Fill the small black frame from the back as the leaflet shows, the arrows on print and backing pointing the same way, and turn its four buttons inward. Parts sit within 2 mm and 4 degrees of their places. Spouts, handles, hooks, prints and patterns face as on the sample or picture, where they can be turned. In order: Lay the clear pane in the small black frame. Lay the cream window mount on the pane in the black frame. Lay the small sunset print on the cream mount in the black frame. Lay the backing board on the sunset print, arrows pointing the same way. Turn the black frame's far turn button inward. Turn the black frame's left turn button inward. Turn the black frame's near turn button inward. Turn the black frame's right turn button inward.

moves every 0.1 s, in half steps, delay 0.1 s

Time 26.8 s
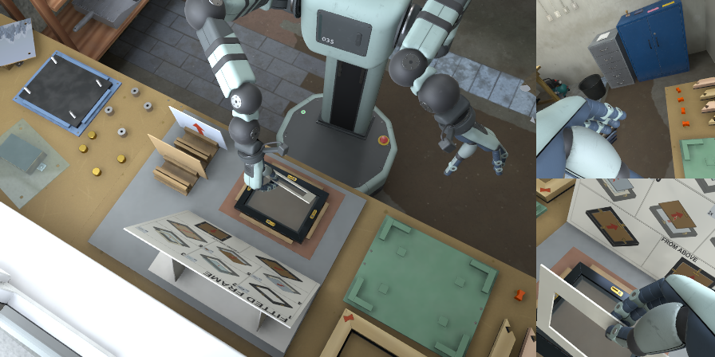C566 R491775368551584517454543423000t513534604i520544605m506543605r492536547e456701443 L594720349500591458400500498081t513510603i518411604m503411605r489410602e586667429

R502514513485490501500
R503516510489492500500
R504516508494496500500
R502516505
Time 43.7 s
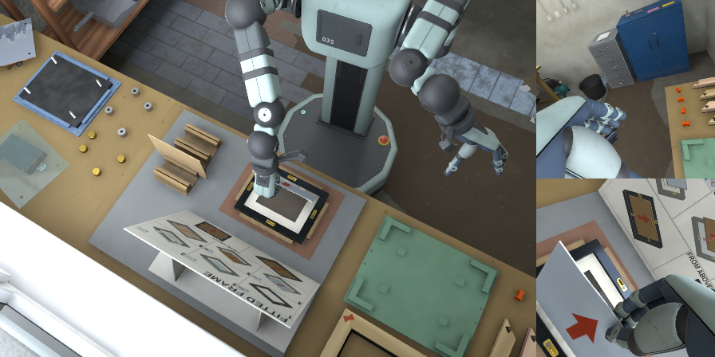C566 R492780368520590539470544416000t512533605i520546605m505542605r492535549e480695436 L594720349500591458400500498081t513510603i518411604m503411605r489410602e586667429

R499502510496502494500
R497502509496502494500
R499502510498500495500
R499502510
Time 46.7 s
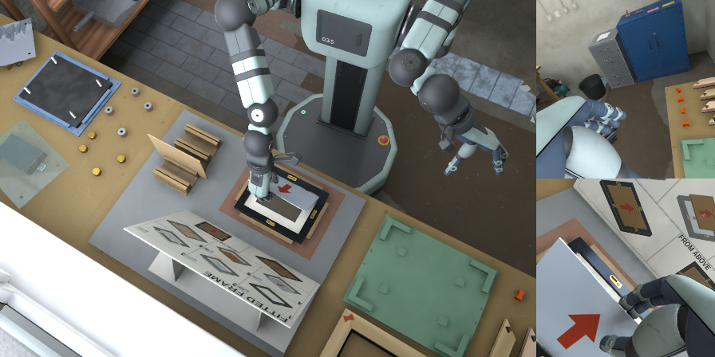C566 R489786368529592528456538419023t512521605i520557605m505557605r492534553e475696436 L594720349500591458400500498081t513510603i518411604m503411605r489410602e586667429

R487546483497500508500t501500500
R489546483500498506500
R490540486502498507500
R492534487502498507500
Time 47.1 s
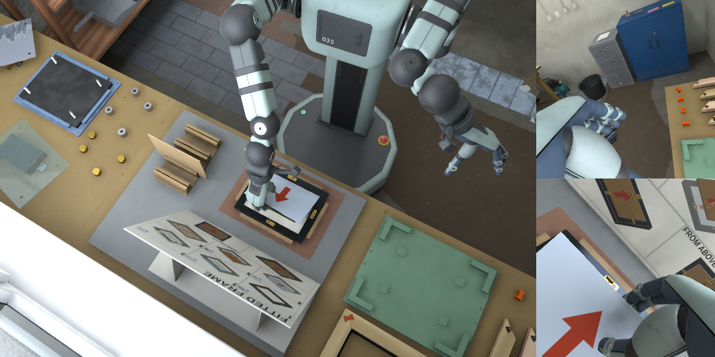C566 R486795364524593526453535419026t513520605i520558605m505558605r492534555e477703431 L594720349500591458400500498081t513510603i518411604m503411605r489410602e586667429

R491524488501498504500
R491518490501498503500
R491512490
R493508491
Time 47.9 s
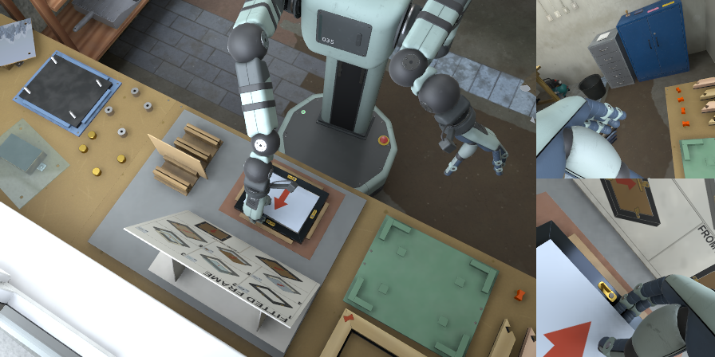C566 R483802358520594528453535419025t513520605i520558605m505558605r492534555e480711427 L594720349500591458400500498081t513510603i518411604m503411605r489410602e586667429

R495498496
hold
hold
hold
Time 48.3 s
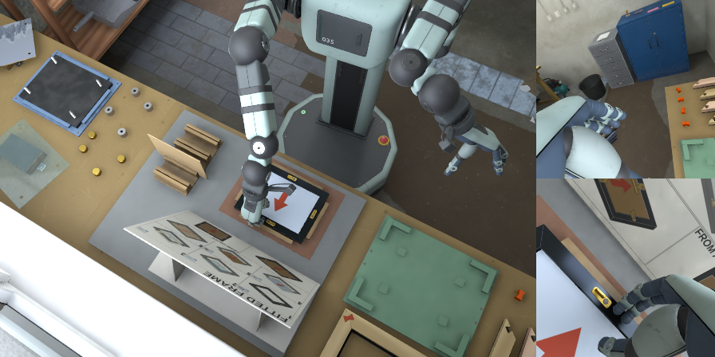C566 R482802357520594528453535419025t513520605i520558605m505558605r492534555e480713426 L594720349500591458400500498081t513510603i518411604m503411605r489410602e587667429

R497476503496502499500
R488452509492502497500
R466436524487502495500
R445432542485502495500
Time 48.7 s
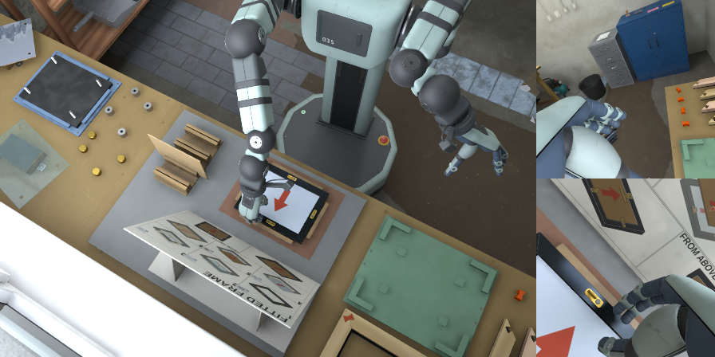C566 R480796357522594525452532418025t513520605i520558605m505558605r492534555e479709428 L594720348500591458400500498081t513510603i518411604m503411605r489410602e587667429

R429430551483502494500
R423430556485502495500
R423432556485502495500
R423432556485502495500
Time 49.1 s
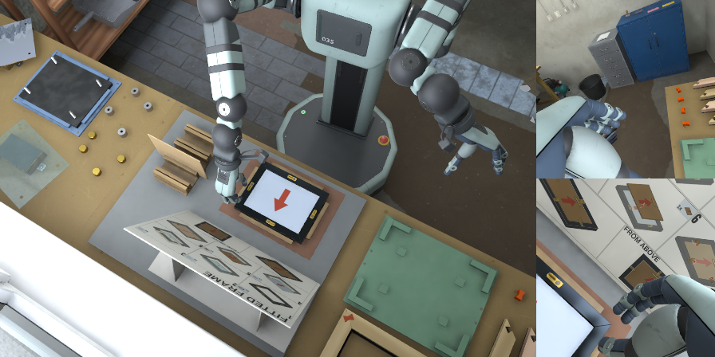C566 R466782368526596513452525416025t513520605i520558605m505558605r492534555e465695442 L593720349500591458400500498081t513510603i518411604m503411605r489410602e587667429

R421440557483502494500
R418450560483502494500e435484589
R412464563484502497500e435498589
R407478565485502495500e440508587
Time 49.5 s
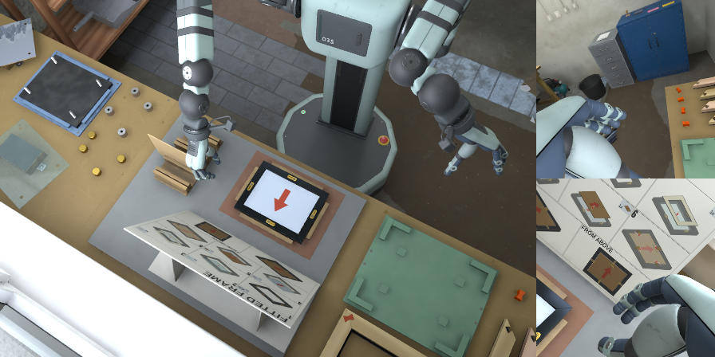C566 R449771379530595501452516414025t513520605i520558605m505558605r492534555e452688461 L594720349500591458400500498081t513510603i518411604m503411605r489410602e586667429

R407492567485502495500e443518584
R407500567485502495500
R410504564487504495500
R415506561487504495500
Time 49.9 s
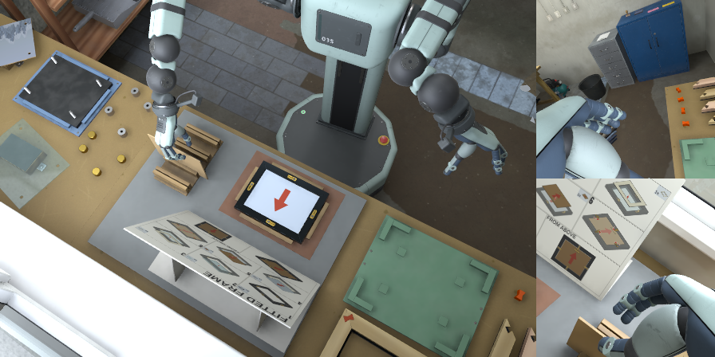C566 R429769392534594490451509413025t513520605i520558605m505558605r492534555e440691479 L593720349501591458400500498081t513510603i518411604m503411605r489410602e586667429

R432504550488502498500
R449504537490500499500
R474500520
hold
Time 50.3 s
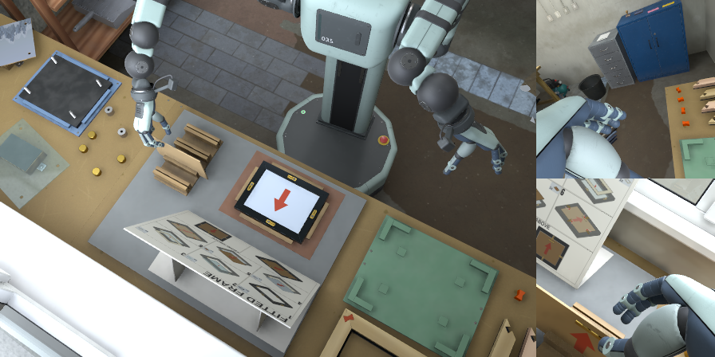C566 R415771401536592483450503414025t513520605i520558605m505558605r492534555e433697492 L593720349501591458400500498081t513510603i518411604m503411605r489410602e586667429

hold
hold
hold
hold
hold
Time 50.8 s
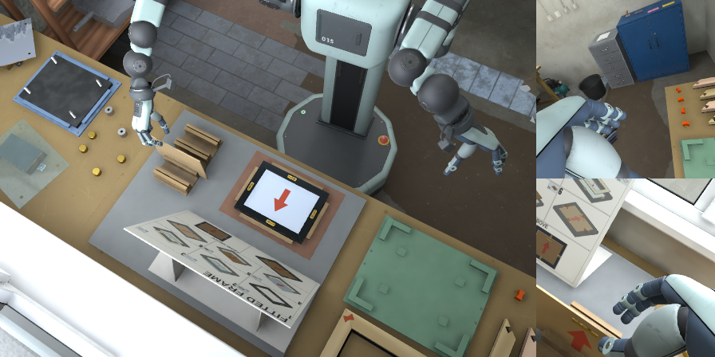C566 R415771401535592483450503414025t513520605i520558605m505558605r492534555e433697493 L593720349501591458400500498081t513510603i518411604m503411605r489410602e586667429

R504496499
hold
R504498501
hold
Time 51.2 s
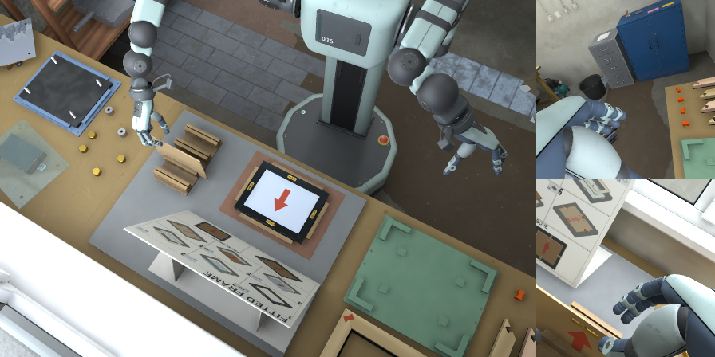C566 R415770401535592483450503414025t513520605i520558605m505558605r492534555e433697493 L593720349501591458400500498081t513510603i518411604m503411605r489410602e586667429

hold
R501514498t500505500i500497500m500497500
R499530497503502499500t500506500i500495500m500495500
R499536497t500506500
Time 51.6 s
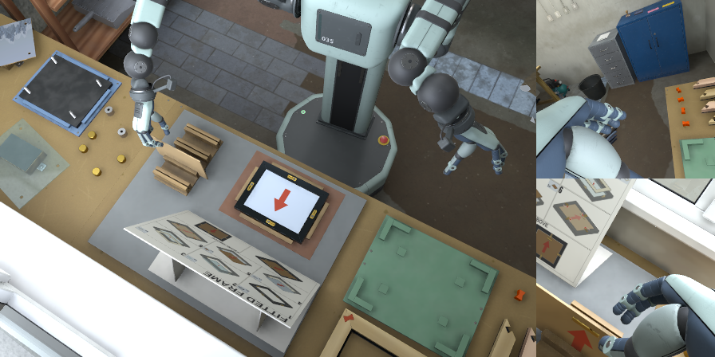C566 R415771401535592483450503414024t513521605i520558605m505558605r492534555e433698492 L593720349501591458400500498081t513510603i518411604m503411605r489410602e586667429

R501532498t500506500i500495500m500495500
R502528501t500505500i500495500m500495500
R501524503t500506500i500495500m500495500
Rt500506500i500495500m500495500
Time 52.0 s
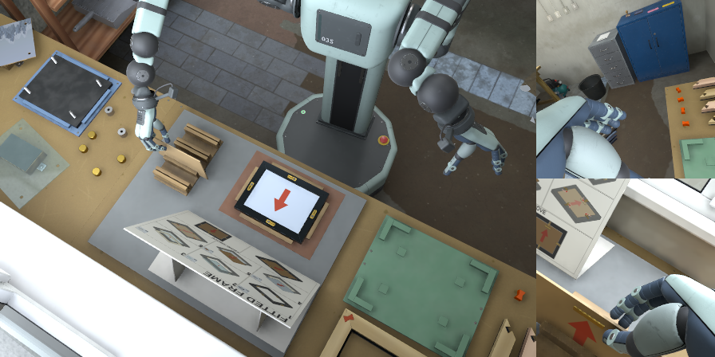C566 R415779400536592484449505414009t513529605i520551605m505551605r492534555e431701489 L593720349501591458400500498081t513510603i518411604m503411605r489410602e586667429

R502504501t500506500i500495500m500495500
Rt500505500i500495500m500495500
Rt500501500i500494500m500499500
Rt500508497i499498499m500498498
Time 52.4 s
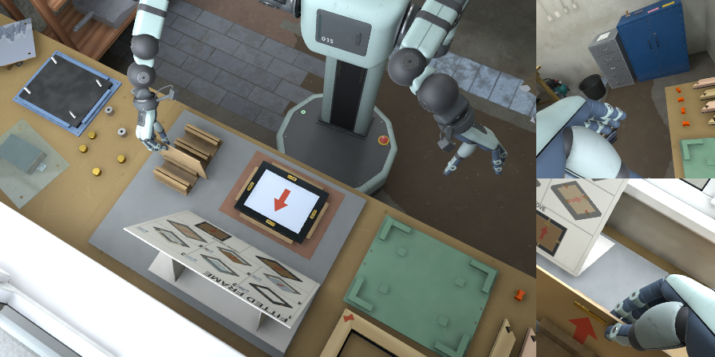C566 R415781400536592484449504414000t513533606i520546606m505546606r492534555e431702489 L593720349501591458400500498081t513510603i518411604m503411605r489410602e586667429

R504496501t501514494i498496497m500496497r500500498
R504492501t502518493i498494496m500494497
R504478501t502516494r500500497
R504464501
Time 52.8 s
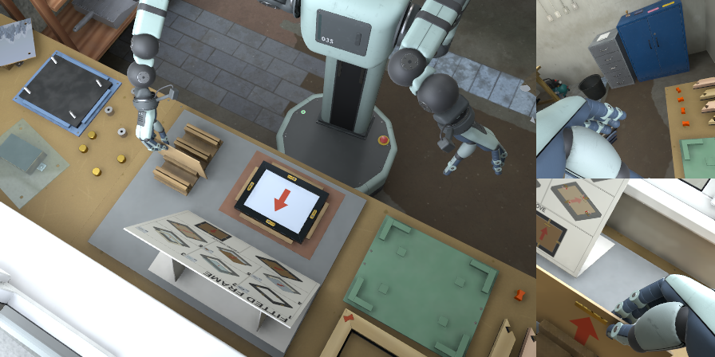C566 R415780400536592484449505414000t513535605i520546606m506546605r492534553e431701489 L593720349501591458400500498081t513510603i518411604m503411605r489410602e586667429

R504448499t502514494i498493497m499493497r500500498
R510442497502500501500r500500498
R537454485505500498500
R569472473508500494500r500500498
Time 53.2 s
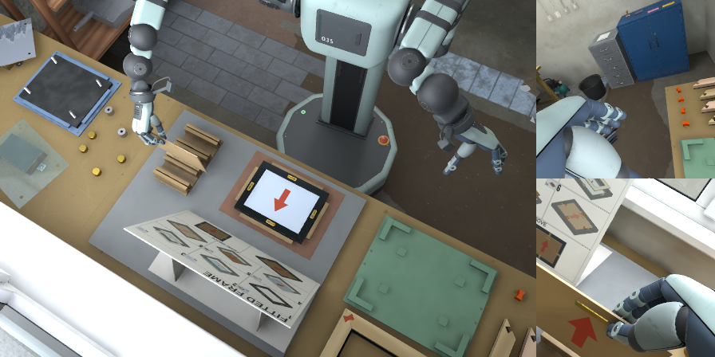C566 R416770400536592484449505414000t513536604i520546605m505546605r492534551e433697490 L593720349501591458400500498081t513510603i518411604m503411605r489410602e586667429

R589490463513500494500
R597498458513500492500r500501498e523482447
R602502457513500492500
R599502458512500491500
